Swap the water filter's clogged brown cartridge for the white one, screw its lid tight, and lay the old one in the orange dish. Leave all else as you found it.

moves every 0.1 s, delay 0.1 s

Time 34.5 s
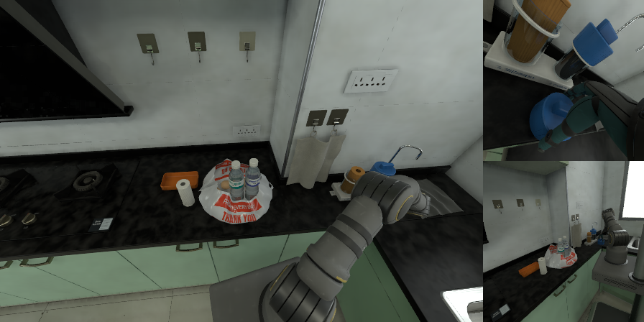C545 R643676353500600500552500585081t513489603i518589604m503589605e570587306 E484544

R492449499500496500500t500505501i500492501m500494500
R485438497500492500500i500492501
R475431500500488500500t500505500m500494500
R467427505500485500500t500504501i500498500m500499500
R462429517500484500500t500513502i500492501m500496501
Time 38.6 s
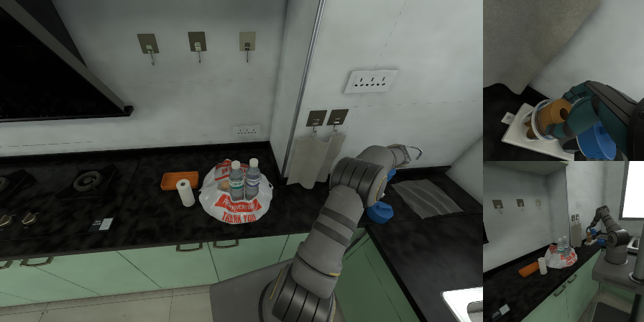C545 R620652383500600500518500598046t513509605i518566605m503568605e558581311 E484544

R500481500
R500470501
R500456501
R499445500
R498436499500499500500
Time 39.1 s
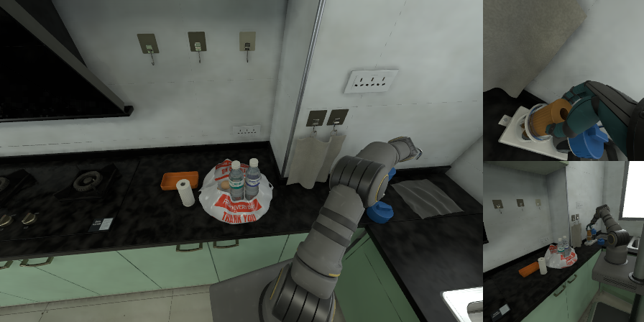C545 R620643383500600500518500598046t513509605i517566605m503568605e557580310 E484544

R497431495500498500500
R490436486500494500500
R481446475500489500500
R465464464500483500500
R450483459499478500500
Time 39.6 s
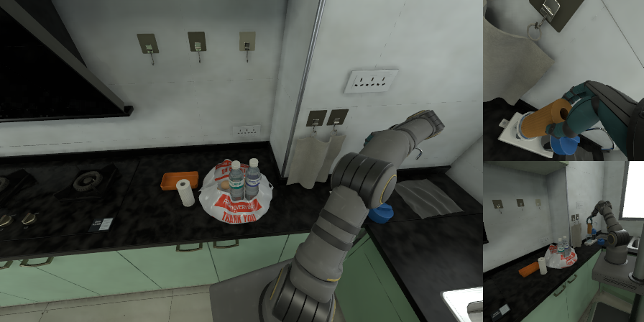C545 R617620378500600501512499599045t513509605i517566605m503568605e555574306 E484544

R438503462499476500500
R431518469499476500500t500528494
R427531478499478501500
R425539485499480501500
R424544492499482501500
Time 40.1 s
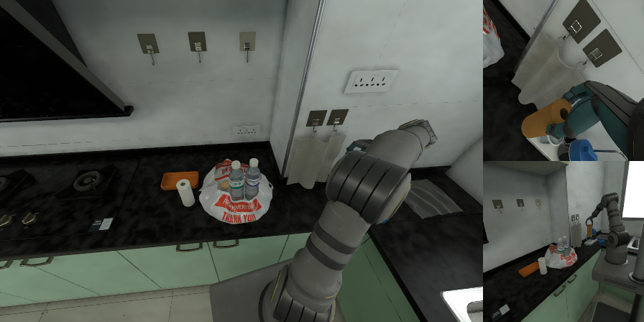C545 R594622366501600500483500599046t513509605i517566605m503568606e544561292 E484544

R425547497499484500500
R428550500499486500500
R433552503500489500500
R445553503500492501500
R460553503500495500500
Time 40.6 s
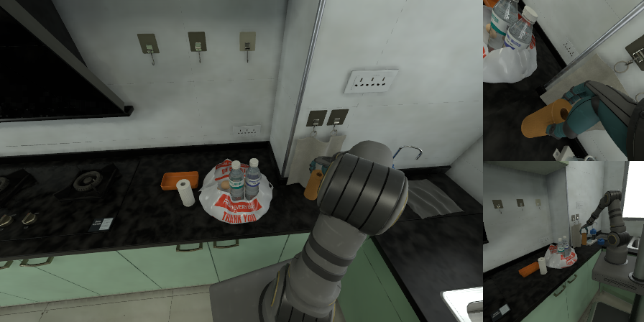C545 R567641366500600500465500594046t512509605i517566605m503568606e537558287 E484544

R476549501
R488542501
R495530500
R499518500
hold
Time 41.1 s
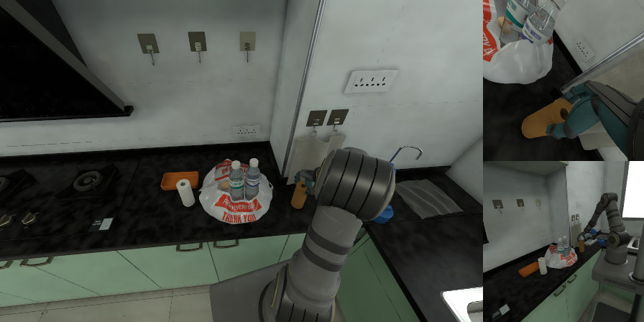C545 R559657366500600500462500592046t512509605i517566605m503568606e538560292 E484544

hold
R500501501500499500500
hold
R500500501
Rm501488497
Rt501522497i500486498m501491498
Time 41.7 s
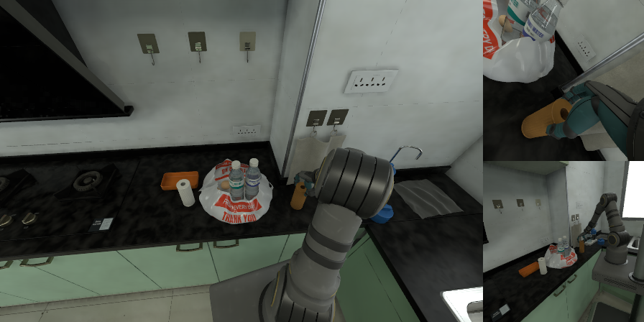C545 R559658366500600500461500592046t512509605i517566605m503568606e539561294 E484544

Rt500507500i500495500m500497500
Rt500499500i500501500m500501500
Rt500499500m500502500
Rt500499500i500502500m500502500
Rt500499500i500502500m500503500
Rt500496500i500506500m500505500
Rt500490500i500511500m500510500
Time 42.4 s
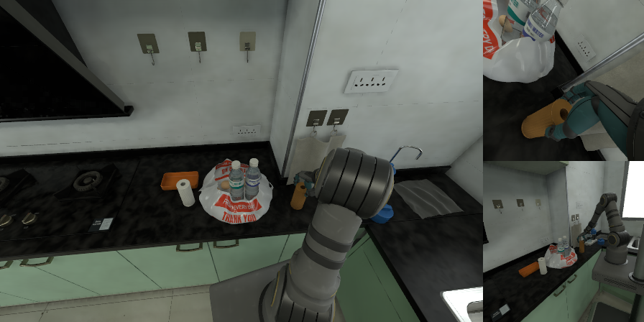C545 R559658366500600500461500592051t512506605i518569606m503570606e539561294 E484544

Rt500492500i500510500
R500500500t500496500
hold
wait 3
R500498501
R500493501
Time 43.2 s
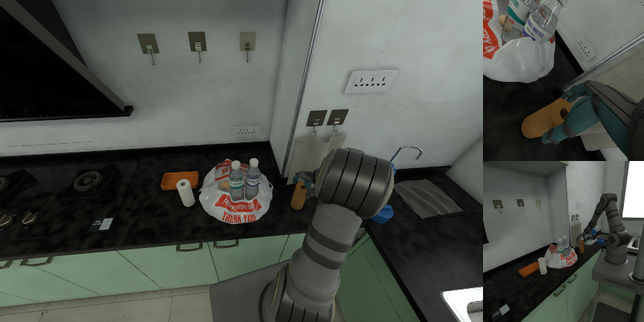C545 R559658366500600500461500592069t512498605i518580606m503580606e539560294 E484544

R499484501
R495468500500499500500
R489452500500498500500
R478439499500495501500
R466433499500493500500
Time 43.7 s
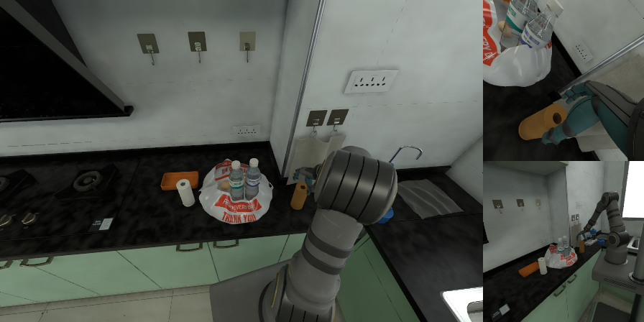C545 R558651366500600500460500592069t512498605i518580606m503580606e537559289 E484544

R453432498499491500500
R443434499499490500500
R435440499499490500500
R429448500500490501500
R423458501500490501500
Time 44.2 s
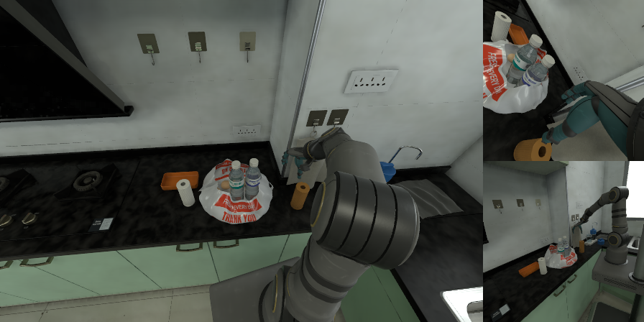C545 R541626366501600500451500587069t512498605i518580606m503580606e531555275 E484544

R418468502500490501500
R414480503500491500500
R413490504500491500500
R411502505500492500500
R411512505500492501500
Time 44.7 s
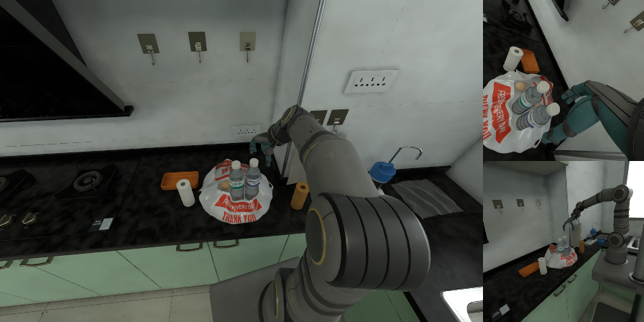C545 R511614366501600500440500580069t512498605i518580606m503580606e528554270 E484544

R411521505500493501500
R414528505500493501500
R416534506500494501500
R417539506500494501500
R420544505501495501500
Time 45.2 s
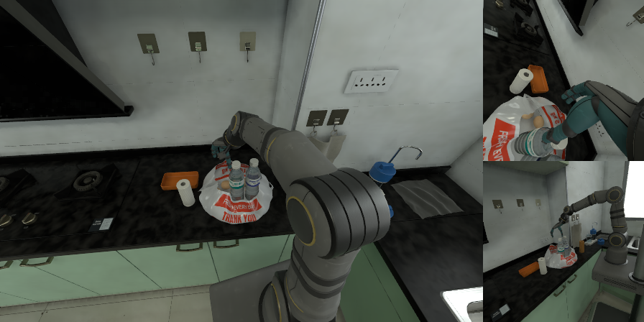C545 R478621368501600499433501574069t512498605i518580606m503580606e524555280 E484544

R423547505501495501500
R427549504501496501500
R432549504501496501500
R444542504
R459532503501498500500
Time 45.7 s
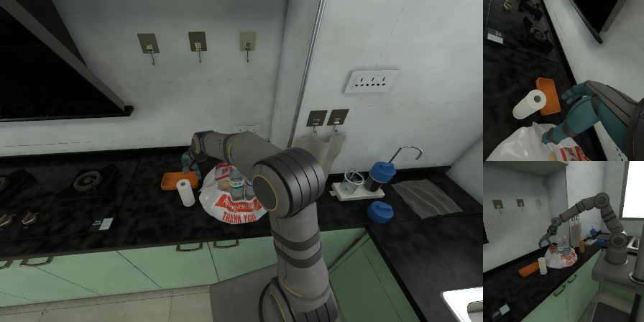C545 R449638370500600499429501570069t512498605i518580606m503580606e514562296 E484544

R477520502
R489510501500499500500
R497504501
hold
hold
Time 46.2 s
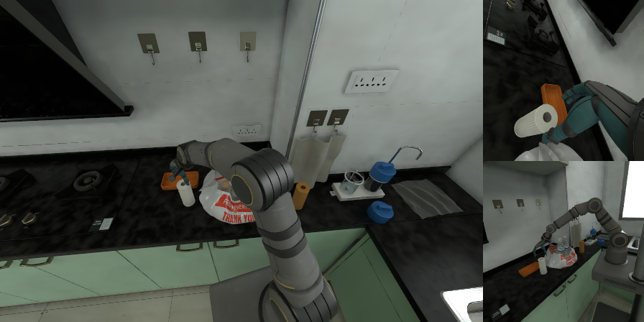C545 R438647371500600500427500569069t512498605i518580606m503580606e507567301 E484544

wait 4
R502500501
hold
hold
hold
R501499500
hold
hold
R500505498
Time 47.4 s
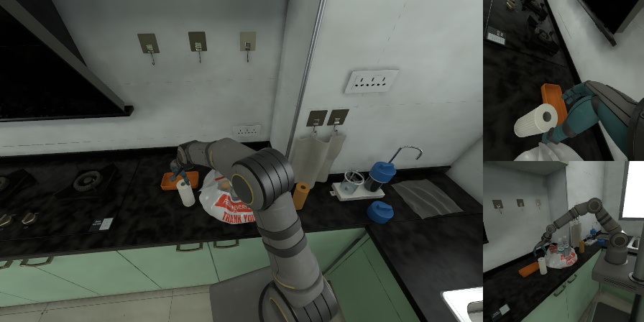C545 R439647371500600500427500569069t512498605i518580606m503580606e507567301 E484544

R500513497
R500522496
R500529497t501501500i500499500m501498500
R500528498t501503500i500497500m501496500
R500524499
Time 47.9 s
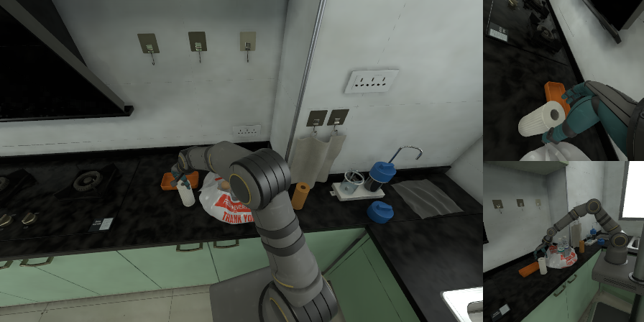C545 R438653370500600500427500569068t512499605i518579606m503579606e506568302 E484544

R500516500t500499500i500501500m500500499
R501508500t500506500i500496500m500498499
Rt500500499i500499500m499500500
Rt500504500i500498500m500498500
Rt500513500i500492500m500495500
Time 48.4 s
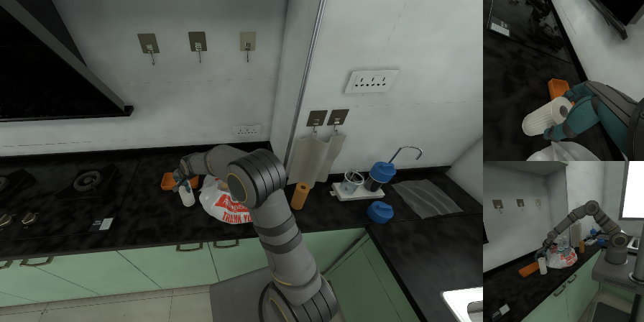C545 R438658369500600500427500569061t513503605i518576606m503577605e505570304 E484544

Rt500499500i500501500m500501500
Rt500500499i500500499m500498500
Rt500502499m500495500
Rt500503500i500502500m500495500
Rt500505500m500495500
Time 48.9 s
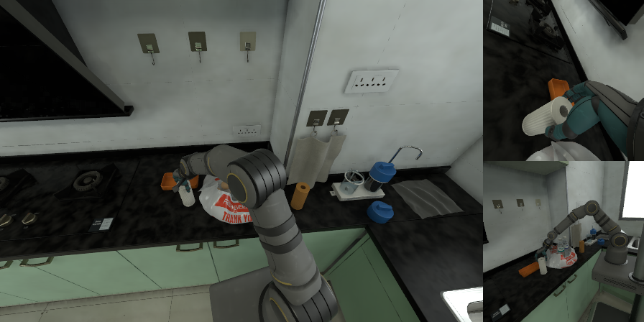C545 R438658369500600500427500569053t513508604i518574605m504572605e505570304 E484544

Rt500501500i500501500m500500501
Rt500510499i500491500m500497500
Rt501520497i499484499m500493499
Rt502527494i499480498m500489497
Rm500489497
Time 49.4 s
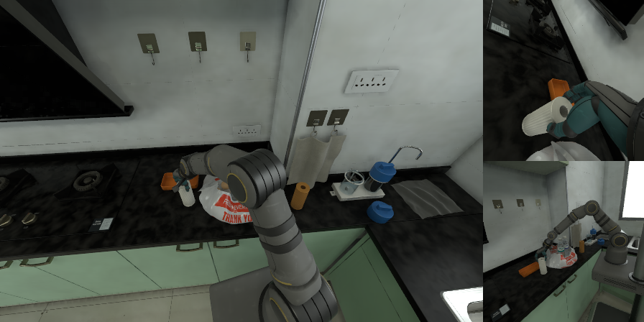C545 R438658369500600500427500569047t513512604i518571605m503571606e505570304 E484544

Rt502527494i500482498m501487498
Rm501487498
hold
R500498501t501528493
R501495500
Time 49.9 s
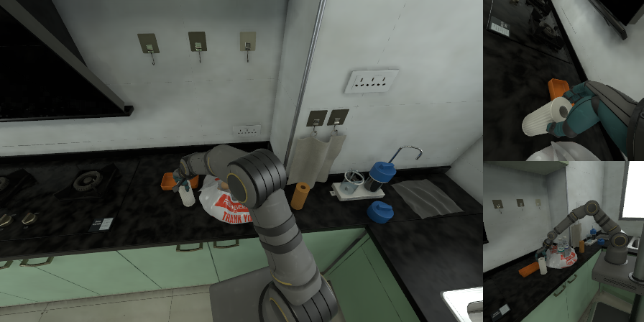C545 R438658369500600500427500569045t513512605i518569606m503570605e505570304 E484544

R501489500
R502478500
R505466500
R512450501500502501500
R520438500500504500500
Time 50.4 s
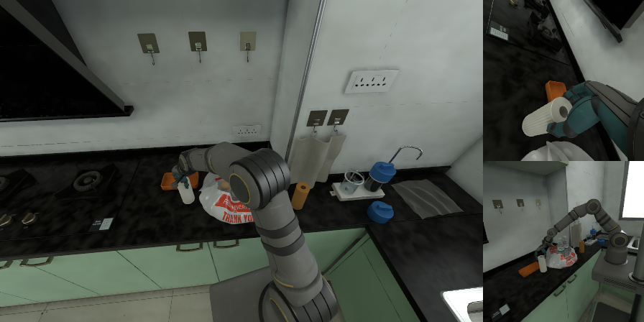C545 R439652369500600500427500569045t513512604i519569606m503570605e506569303 E484544

R530428500500506500500
R538422500500507500500
R545420499500508500500
R551420498500508500500
R557423497500509500500
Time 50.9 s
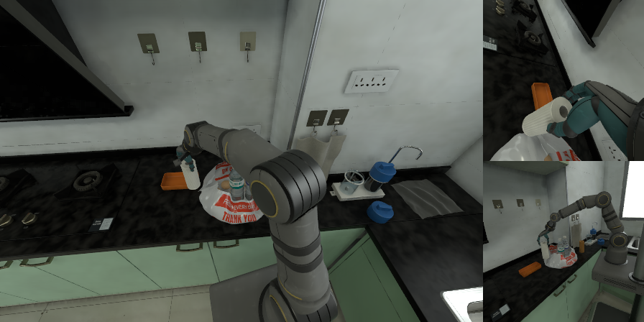C545 R451625369500600500433500574045t513512604i519569606m503570605e514560292 E484544

R561427496500509500500
R566432495500509500500
R571438494499509499500
R576445494499510499500
R581452493499510499500
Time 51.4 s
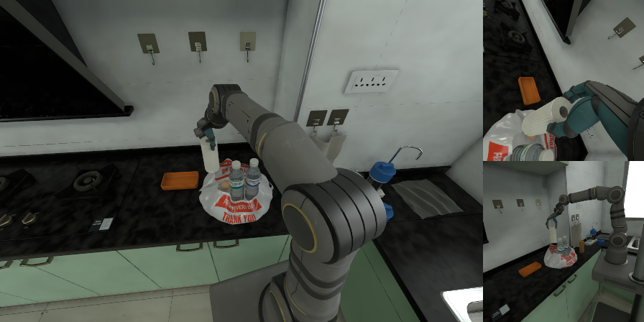C545 R474599368500600501442499581045t513512604i519569606m503570605e523555278 E484544

R585460493500511500500
R588467492500511500500
R590476492500511500500
R591483492499511500500
R592491493499511499500
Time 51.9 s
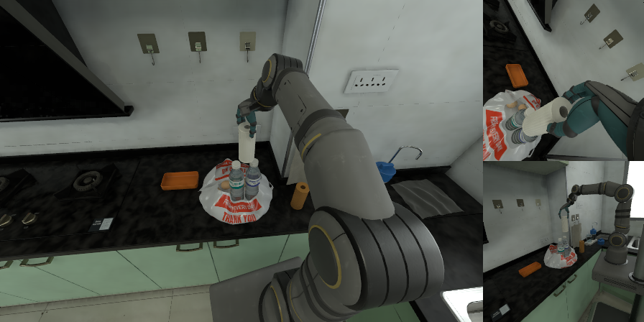C545 R505585365499600501454499589045t513512604i519569606m503570605e528554267 E484544

R592497493499511499500
R592504494500512499500
R591510495500512500500
R591516496500513500500
R591521498500513500500
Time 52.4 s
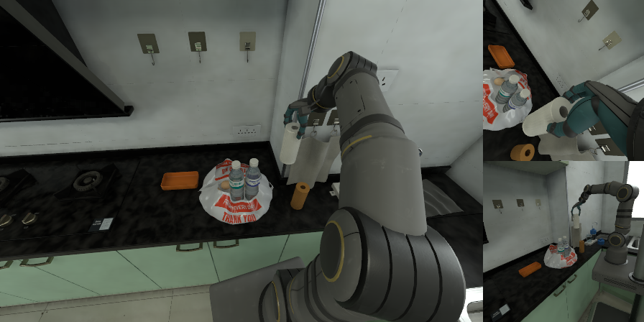C545 R540585362499600500467499595045t513512604i519569606m503570605e530554264 E484544

R590525500500513499500t503528493i498484497
R590529501500514499500
R590533504499514499500
R589537507500515499500
R587540511500515499500
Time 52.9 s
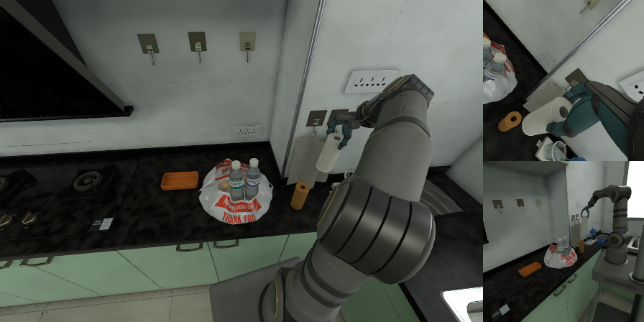C545 R573595362499600500484500599045t514512605i517569605m503570605e533555274 E484544

R584541515500515499500
R580543521500515499500
R576543528500515499500
R570543537500515500500e539542557
R561539544500515500500e540548552
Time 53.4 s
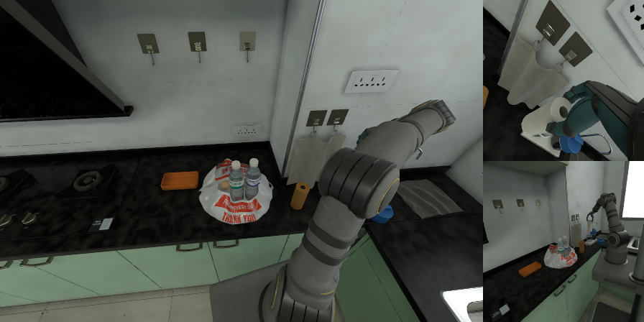C545 R604611369500600500503500600045t514512605i517569605m503570605e542562295 E484544

R547532542501512500500t500528493e535546542
R531524536501509499500
R517514524501506499500
hold
hold
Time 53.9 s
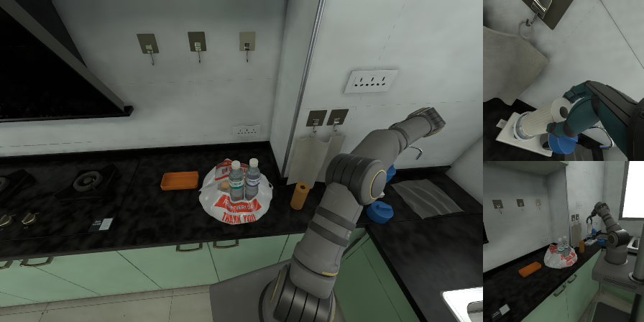C545 R620621382500600499517501599045t513512605i517569605m503570605e554577310 E484544

hold
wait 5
R499499500
hold
hold
hold
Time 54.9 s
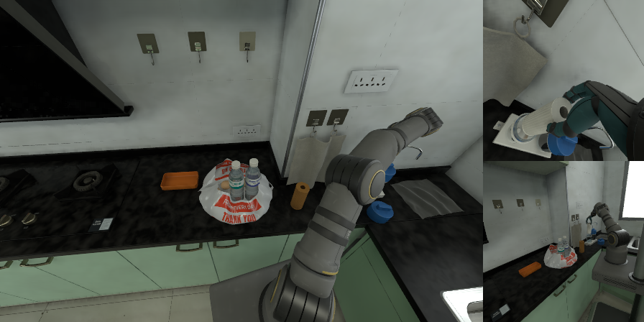C545 R620621383500600500518500598045t513512605i517569605m503570605e555578311 E484544

R499504499
R499510498
R499516498
R499521499
R500527500
R499534500
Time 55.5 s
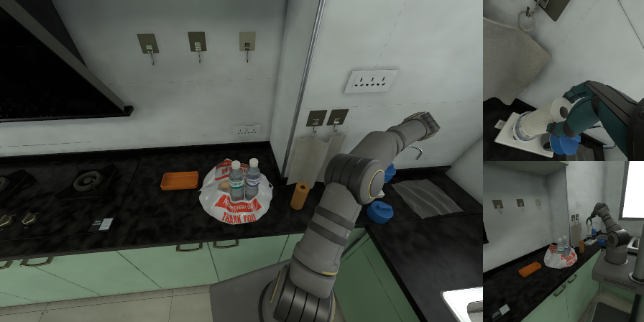C545 R620625382500600500518500598045t513512605i517569605m503570605e554578311 E484544

R499541500
R499546500
R499547500
R500546500
R500539500
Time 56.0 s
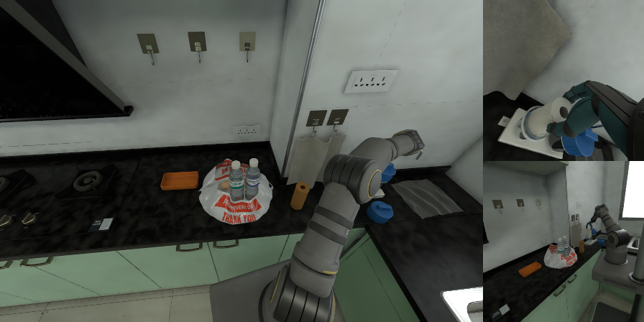C545 R620640382500600500518500598045t513512605i517569605m503570605e554579312 E484544

R500530500
R500520500
R499512501t500528493i500484498m501488497
hold
hold
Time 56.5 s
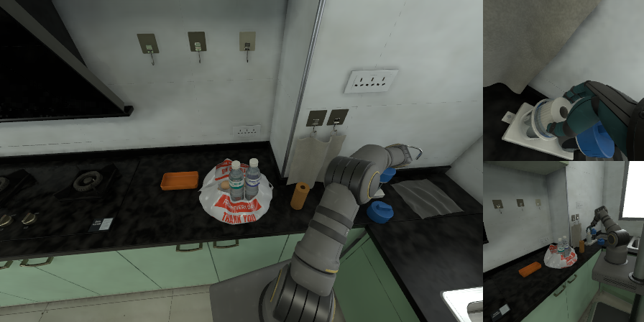C545 R620652382500600500518500598045t513512604i517569605m503570605e556582313 E484544

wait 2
Rt501521496i499488499m500490498
Rt500507500i500496500m500497500
Rt500499500i500501500m500501500
Rt500499500i500501500m500501500
Rt500499500i500502500m500502500
Rt500498500i500502500m500502500
Rt500493500i500505500m500506500
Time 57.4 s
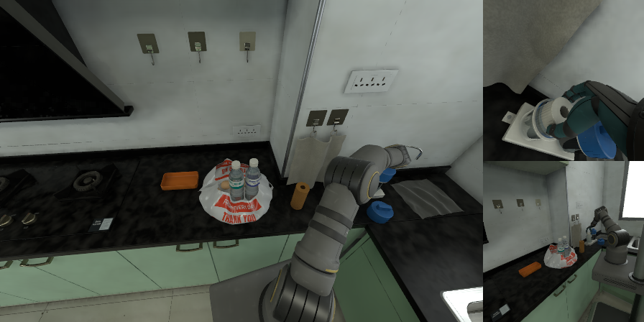C545 R620652382500600500518500598051t512509605i518572605m503572605e556582314 E484544

Rt501488500i500510500m500510500
R500499500t501485500i500514500m500514500
Rt501485499i499513499m500512500
Rt500491498
hold
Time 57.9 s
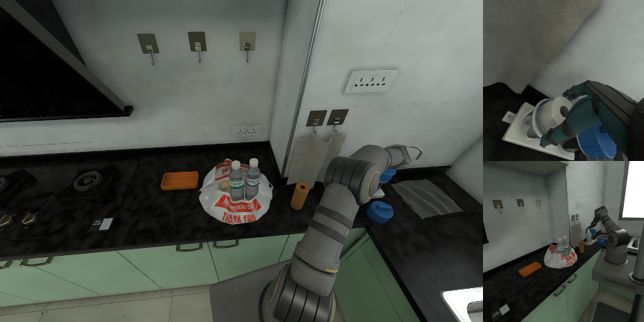C545 R620652382500600500518500598080t513494604i518587605m503586606e556582314 E484544

Rt500498500
hold
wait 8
R500498500
R500493500
R500486499
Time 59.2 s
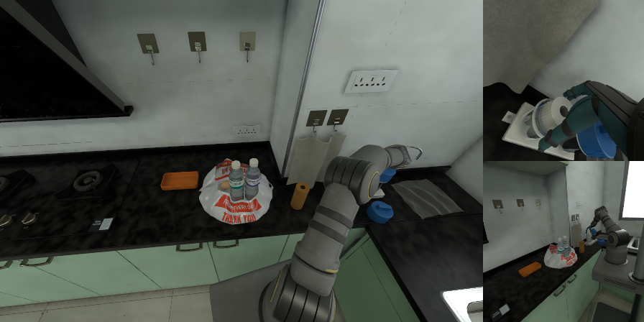C545 R620652382500600500518500598081t513489603i517588605m503589606e556582314 E484544

R501472495500501500500
R502460488500502500500
R506456473500506500500
R510461457500509500500
R518479443500512500500e490474477
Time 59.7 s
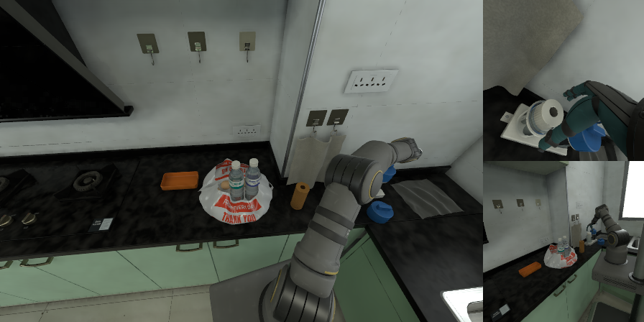C545 R620642379500600500520500598081t513489603i517588605m503589606e554578311 E484544

R525499436500514501500
R533522441500516501500
R539539451499517501500
R542553467499517500500
R542558480499516500500
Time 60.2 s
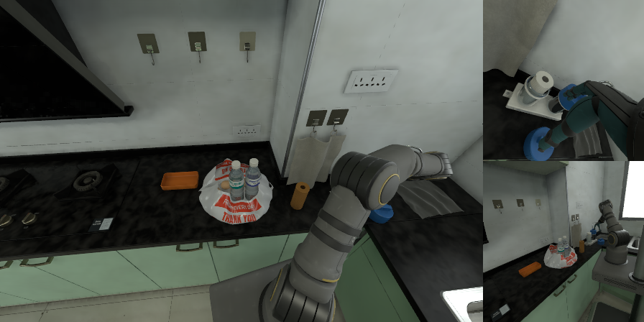C545 R630641358500600501537499593081t513489603i517588605m503589606e554572304 E484544

R535551491500513500500
R526539497500509499500
R515524500500506499500
R507512501500503499500
hold
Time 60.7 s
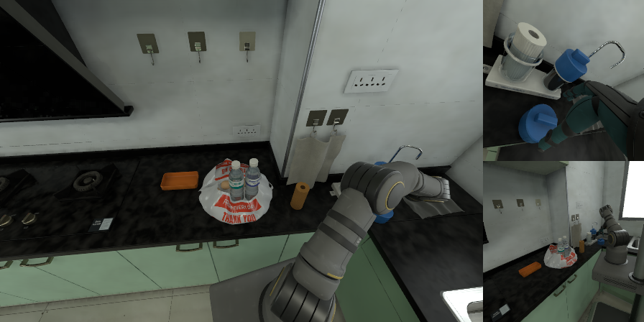C545 R642659353499600500551500586081t513489603i517588605m503589606e563581307 E484544

hold
hold
R500510500
R500520500
R500534500
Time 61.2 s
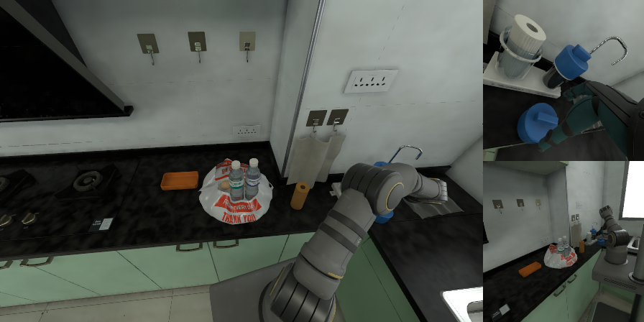C545 R643661353500600500553500585081t513489603i517588605m503589606e564582308 E484544

R499541501
R499540501
R499535500e508517505
R499523500
hold
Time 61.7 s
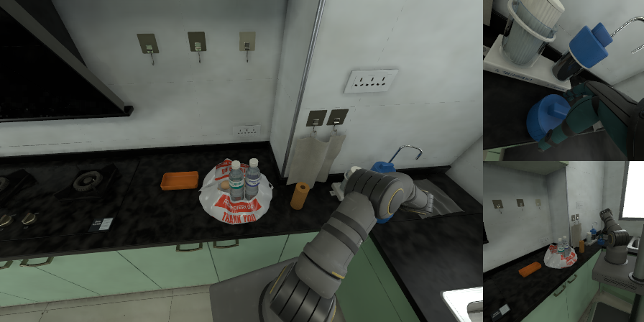C545 R643675353500600500553500585081t513489603i517588605m503589606e568588309 E484544

hold
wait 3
Ri501502499
hold
R500501500
hold
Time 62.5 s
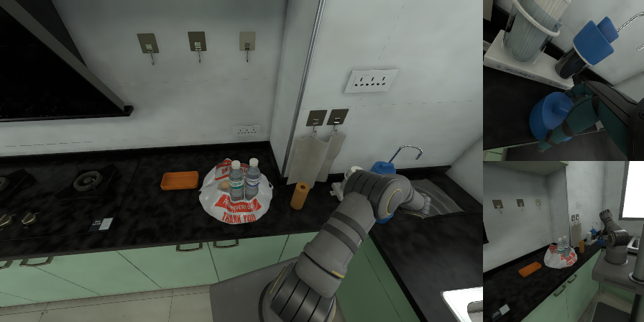C545 R643677353500600500552500585081t513489603i518588605m503589606e568589309 E484544

Ri500503499
hold
hold
Ri500501500
Ri500499500
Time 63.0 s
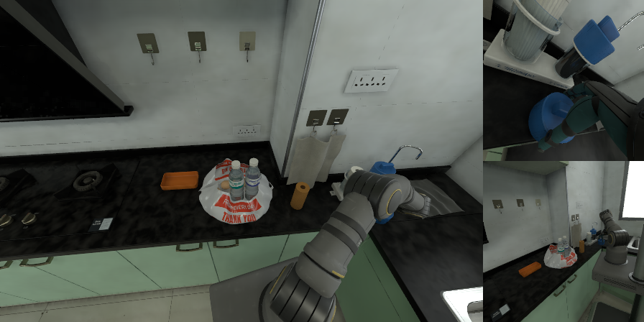C545 R643677353500600500552500585081t513489603i518590604m503589606e568590309 E484544

Rt500505502i500494502m500495500
Ri500492501
Ri500492501
Rt499500500i500499500m500496500
Rt500499500m500496500
Rm500496500
Rt500509502i499494501m500499500
Rt500522504i499486502m500496500
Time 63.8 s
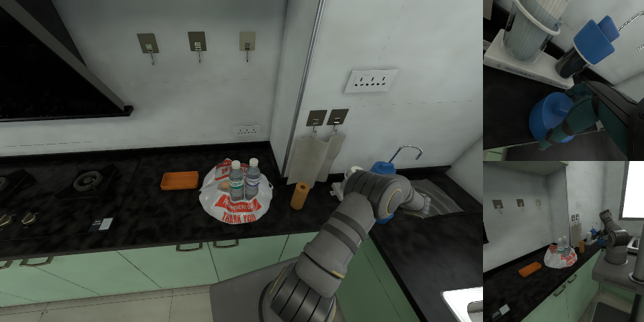C545 R643677353500600500552500585080t513491604i518584605m503582606e568590309 E484544

Rt501534502i499479501m500492500
Rt501535501i499478501m500489500
Ri499477501m501488500
Rm501487500
R500499501t501531501
hold
R500497501
R499493500
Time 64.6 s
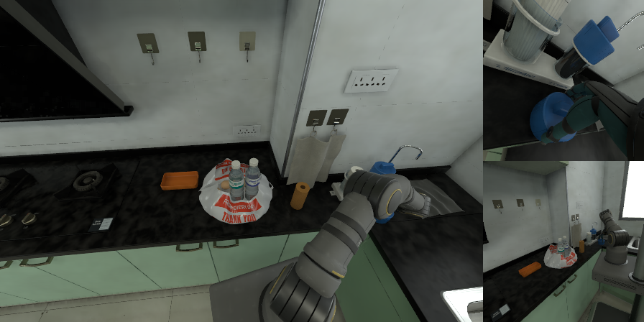C545 R643677353500600500553500585073t513497605i518582606m503583606e568590309 E484544

R498484500500498500500
R496472499500496500500
R491457498500489500500
R485443496500481500500
R479432497500474500500t500531501
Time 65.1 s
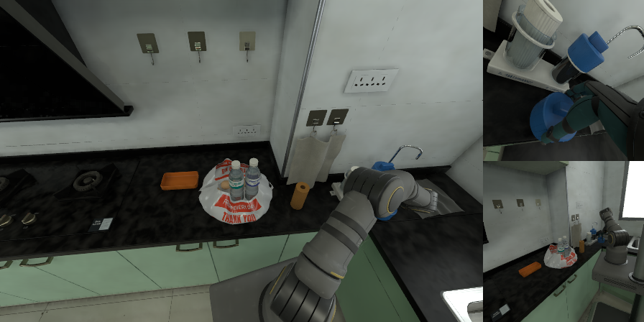C545 R642669353500600500547500588073t513497605i518582606m503583606e566586308 E484544

R475426499500471500500
R472425507500470500500
R469427518499471500500
R468435533499473500500
R468448548499476501500
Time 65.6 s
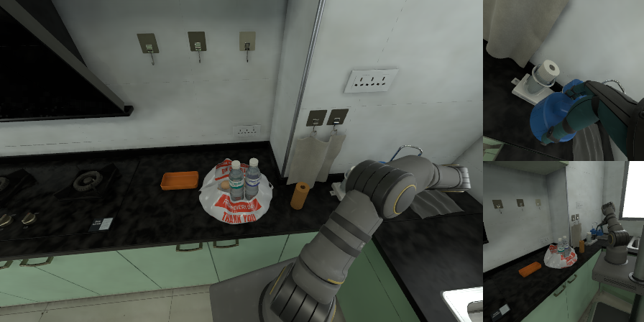C545 R633642355501600500513499599073t512497605i518582606m503583606e561576303 E484544

R469467560500479501500
R471488565500483501500
R476502560500487500500
R481510548500492500500
R487510532501495500500
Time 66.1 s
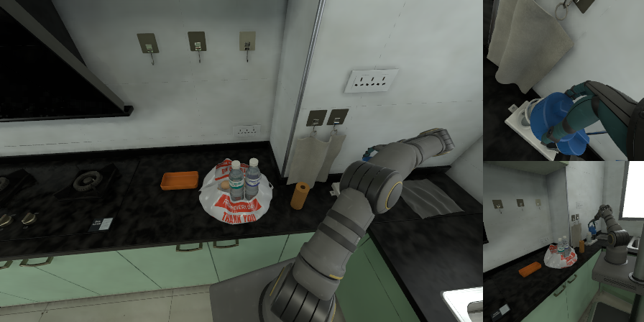C545 R622633376500600499488501599073t512497605i518582606m503583606e562581307 E484544

R492507518
R497503508501499500500
hold
hold
hold
